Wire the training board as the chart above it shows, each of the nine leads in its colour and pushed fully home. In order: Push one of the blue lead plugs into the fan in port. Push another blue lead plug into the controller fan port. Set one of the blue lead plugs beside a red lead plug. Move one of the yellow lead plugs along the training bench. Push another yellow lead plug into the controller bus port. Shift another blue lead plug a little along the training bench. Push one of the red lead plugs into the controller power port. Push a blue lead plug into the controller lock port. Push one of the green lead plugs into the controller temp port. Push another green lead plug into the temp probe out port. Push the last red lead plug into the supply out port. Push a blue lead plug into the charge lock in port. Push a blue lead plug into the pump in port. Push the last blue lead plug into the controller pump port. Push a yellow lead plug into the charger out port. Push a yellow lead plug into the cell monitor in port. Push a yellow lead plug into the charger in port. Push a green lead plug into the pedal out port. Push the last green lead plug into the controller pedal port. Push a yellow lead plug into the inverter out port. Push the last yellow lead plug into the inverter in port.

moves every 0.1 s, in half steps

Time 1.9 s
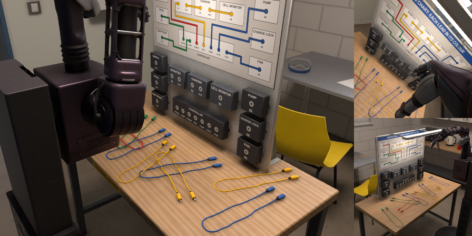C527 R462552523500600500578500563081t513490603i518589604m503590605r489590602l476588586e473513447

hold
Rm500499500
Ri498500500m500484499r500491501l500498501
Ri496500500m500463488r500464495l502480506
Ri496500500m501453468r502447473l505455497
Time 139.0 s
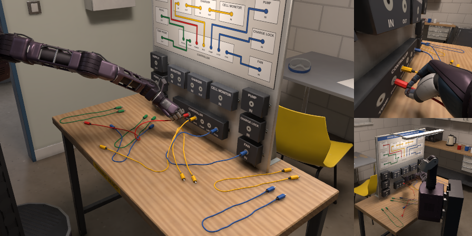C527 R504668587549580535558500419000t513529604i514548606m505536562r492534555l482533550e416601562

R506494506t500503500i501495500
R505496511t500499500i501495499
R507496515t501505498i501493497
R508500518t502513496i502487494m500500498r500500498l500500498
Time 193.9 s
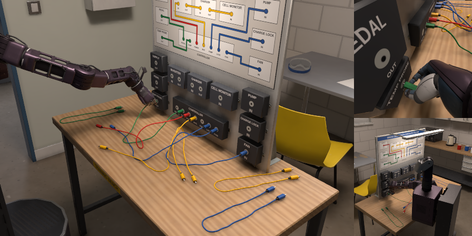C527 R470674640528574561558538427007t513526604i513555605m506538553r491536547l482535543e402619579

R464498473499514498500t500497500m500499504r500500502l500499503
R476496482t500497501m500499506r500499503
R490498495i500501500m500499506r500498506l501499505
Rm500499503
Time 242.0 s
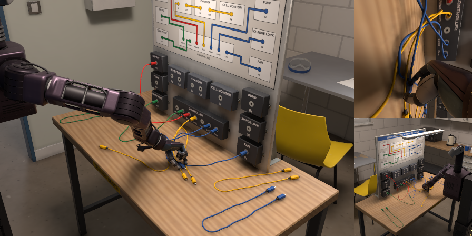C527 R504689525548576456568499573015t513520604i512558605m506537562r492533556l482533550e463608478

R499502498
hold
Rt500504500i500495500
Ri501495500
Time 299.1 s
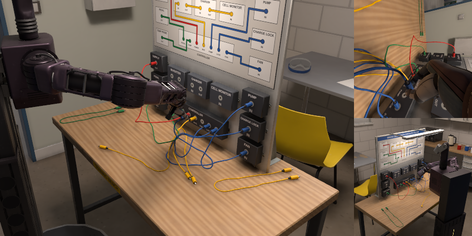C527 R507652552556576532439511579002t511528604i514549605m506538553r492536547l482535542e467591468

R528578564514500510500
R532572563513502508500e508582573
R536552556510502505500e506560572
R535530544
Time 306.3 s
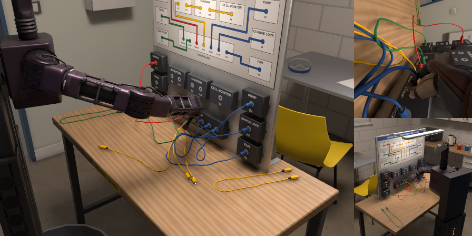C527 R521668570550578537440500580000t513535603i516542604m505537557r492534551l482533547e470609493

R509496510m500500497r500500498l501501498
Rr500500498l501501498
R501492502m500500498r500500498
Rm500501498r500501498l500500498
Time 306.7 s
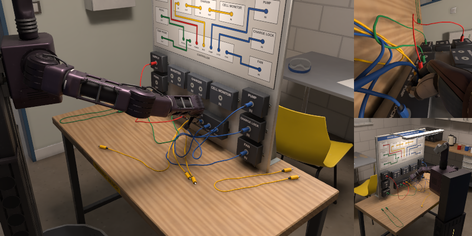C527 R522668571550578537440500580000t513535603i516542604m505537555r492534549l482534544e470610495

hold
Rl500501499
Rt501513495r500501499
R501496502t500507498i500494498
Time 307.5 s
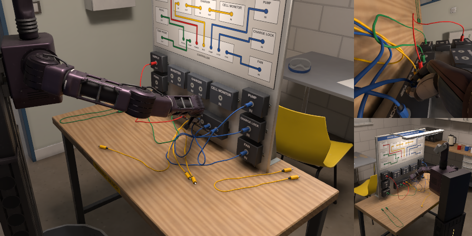C527 R522668571550578537440500580000t513532604i515546604m505538553r492535548l482534543e470610495

R477500488t500491501i499510501m500499506r500500503l500499504
R476498484t500492501i498508501m500499506
Rm500500505
Rm500500503r500500502
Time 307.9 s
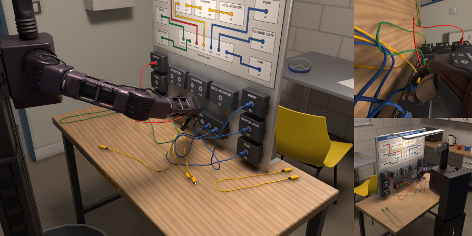C527 R519668569550578537440500580011t513523605i513556605m505536560r492535551l482533547e470609490

Rl501500501
Rm500500501
Ri499500500m500500501r500500502l500500501
Rl500500502
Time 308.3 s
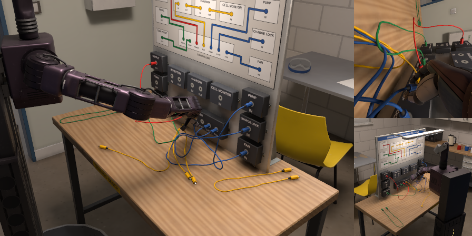C527 R519668569550578537440500580012t513522605i513556605m505536562r492534554l482533548e470609490

hold
Rt500503500i500497500r500499502
Rt500505500i501495500l500500501
Rt500505500i501494500
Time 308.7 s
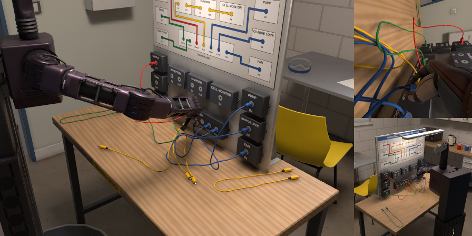C527 R519668569550578537440500580007t513525605i513553606m505536562r492533556l482533550e470609490

Rt500505500i501494500
Rt500505500i500494500
Rt500504499i500496499
Rt501510496i501491496m500500498r500500498l500500498
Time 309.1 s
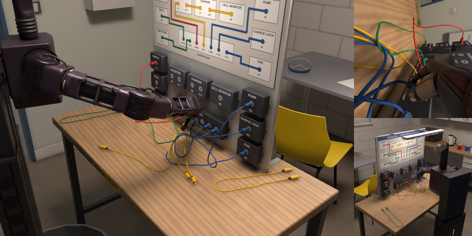C527 R519668569550578537440500580000t513530604i513548605m505536562r492533556l482533550e470609490

Rt501510496i502490496m500500497l501500498
Rt501506498i501495498r500500497
Rm500500497l501500498
Rr500500497
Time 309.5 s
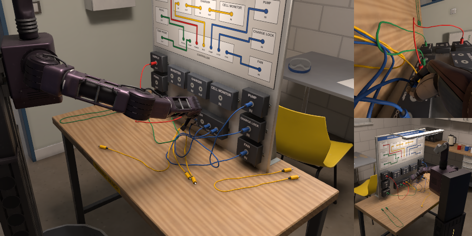C527 R519668569550578537440500580000t513534603i514544604m505536558r492533553l483533547e470609490

R501498502m500500497l500500498
R503494503t500503499r500500498l500500498
R506494505m500500497r500500498
R506494506l500501498
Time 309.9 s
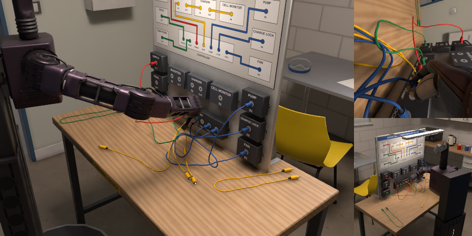C527 R520667569550578537440500580000t513534603i514544604m506537555r492533550l482533545e470609491

R506498506m500501498r499501498
R506498506
R506498506l500501499
R506496506r500501499
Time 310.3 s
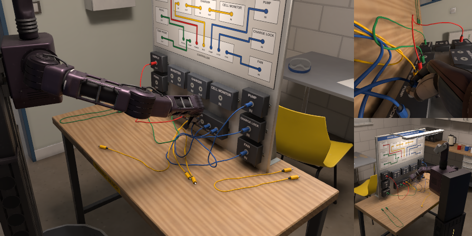C527 R521667571550578537440500580000t513534603i514544604m506538554r491534548l482534544e470610494

R504498505
R501498502r500501499
Rr500501500
hold
Rr500501500
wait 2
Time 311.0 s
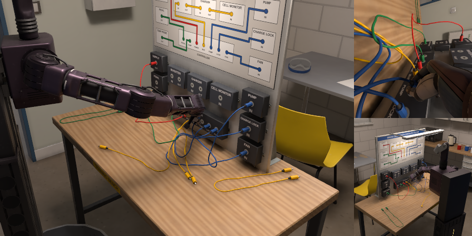C527 R522667571550578537440500580000t513534603i514544604m506538554r492536548l482535543e470610495

R484498490t500501500i500499500
R463498474498504501500t500499500i500501500e502480447
R453494471492518507500t500497500i500503500e504454440
R456492480485536513500t500495500i500505500e514422472
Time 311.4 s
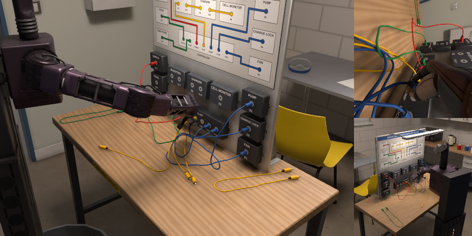C527 R516667566551581531447501585000t513532603i514546604m506538554r492536548l482535543e470606487

R467490496483548518500t500491501i499511501m500499502r500500501l500499502
R481492506481554521500t500491501i499511501m500499504r500497503l500499503
R492490509484556522500t500493501i499508501m500500503r500497504
R496490508484556524500t500495501m500500505r500499502l501498503e499404592
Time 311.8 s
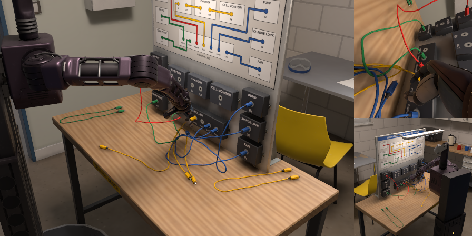C527 R513665566545589504479507598012t513522604i513557605m506537557r492533551l482533546e473585496

R497490503487554525500m500500505r500500502e493434580
R497490505489556524500r500500502l500499502e490456562
R498492507491556526500i499501500l500500501e492480542
R497492509493558525500r500500502l500500501e496496526
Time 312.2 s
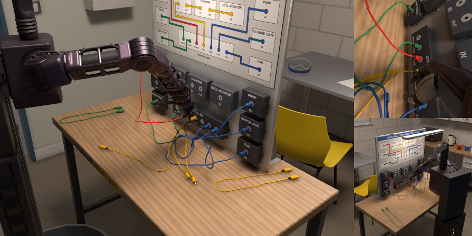C527 R512664567527595484514513598015t513520605i513558605m506537562r492533553l482532548e472575508

R496492508496556526500e500508513
R498490507500556525500l500501501e501512504
R497492505501556525500r500500501e502516499
R497492505503556524500e503520497
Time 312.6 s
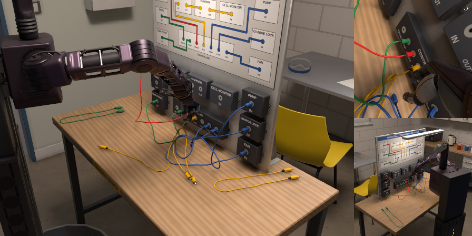C527 R511663567502597477547519586015t513520605i512559605m506537562r492533555l482533549e472577510

R497492503506556525500e505526488
R499494503508556525500r500501501e504528486
R499494503509554522500e503528484
R496494501511554522500e505528482
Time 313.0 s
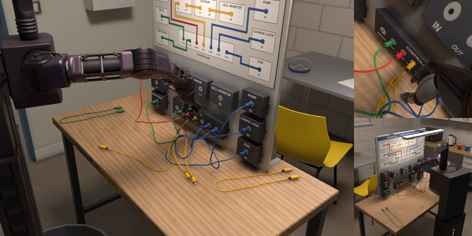C527 R510662568479597486572525564015t513520605i512559605m506537562r492534556l482533550e473582507

R496492501512554519500
R496492501514556519500
R494494502516556518500
R494494500517556516500
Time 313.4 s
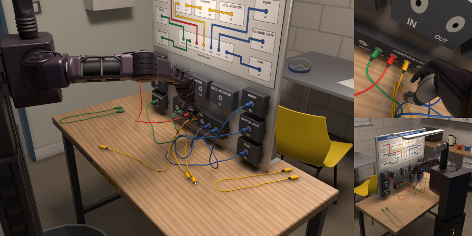C527 R509660569465593507588531536015t513520605i512559605m506537562r492534556l482533550e473584504

R496494499519556513500
R494494500519556513500e500502473
R491494499521556512500
R491494499520556511500
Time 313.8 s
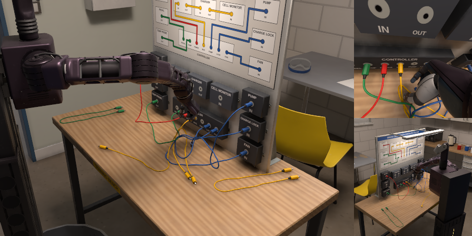C527 R509659569464587533593536506015t513520605i512559605m506537562r492534556l482533550e473584499

R492492500521556508500e500500475
R490494501523556506500e500506473
R490496501522556504500e499512471
R489496499522558504500e499512477
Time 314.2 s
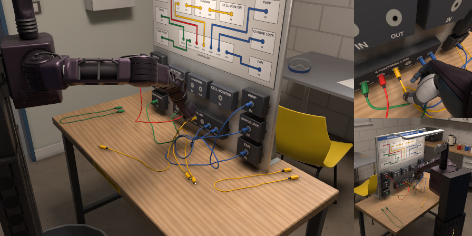C527 R508658570478580556588541476015t513520605i512559605m506537562r492534556l482533550e473584494

R490494501523558501500e499508484
R486498502523558499500e500522485
R489494504520552498500
R489496504518546498500e496556480
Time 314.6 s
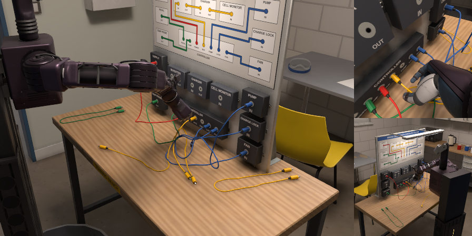C527 R507657570503570571575546452015t513520605i512559605m506537562r492534556l482533550e473588491

R492496502512532498500e496550489
R496500499506516498500
hold
hold
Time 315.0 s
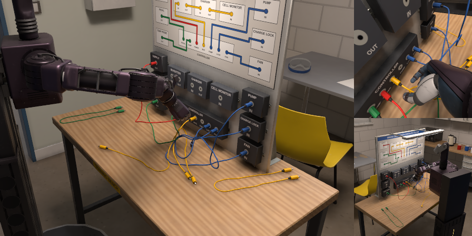C527 R507657570511567573570547446015t513520605i512559605m506537562r492534556l482533550e473594490

hold
R498498501
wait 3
B499501498
B496508487
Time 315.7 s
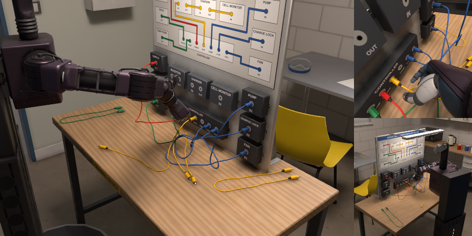C527 R507657570511567573570547446015t513520605i512559605m506537562r492534556l482533550e472594489

R496498499 B492519469
B489530452
B486536442
B485538440
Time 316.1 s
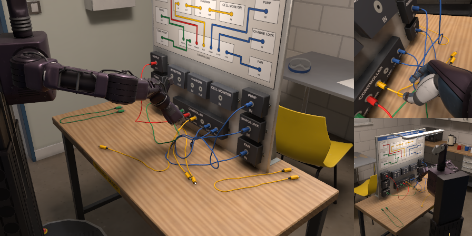C527 R501656559522567571561547436015t513520605i512559605m506537562r492534556l482533550e458594485

B486535445
B489527457
B494516474
hold
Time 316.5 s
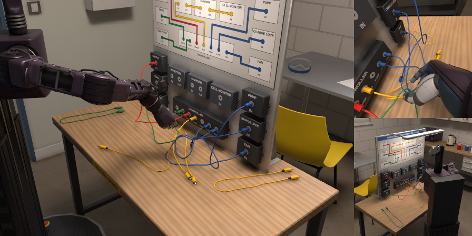C527 R496656552530567568554547430015t513520605i512559605m506537562r492534556l482533550e443594482

R504502499
hold
hold
hold
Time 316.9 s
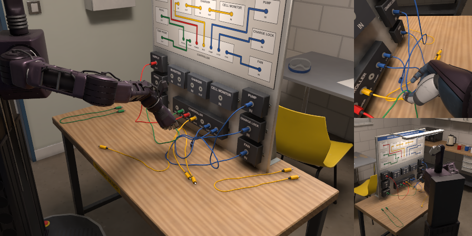C527 R497657551529567568554547430015t513520605i512559605m506537562r492534556l482533550e443594482

hold
hold
hold
R510506512489500493500e507514521
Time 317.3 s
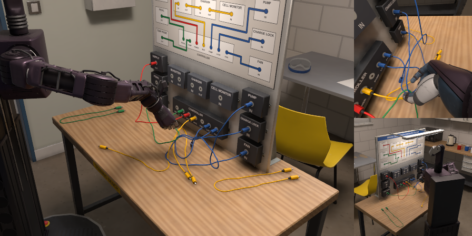C527 R497657552529567568554547430015t513520605i512559605m506537562r492534556l482533550e443594482

R522516524478500484500e512532545
R537526539467500475500e517546574
R548530546461500470500e513552590
R554534552458502467500e512544612
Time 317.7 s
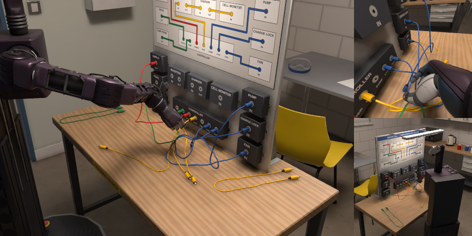C527 R505662558541575552560521423015t513520605i512559605m506537562r492534556l482533550e446601495

R557532554461502468500
R551520549472502477500
R541510537
R524504522496500495500
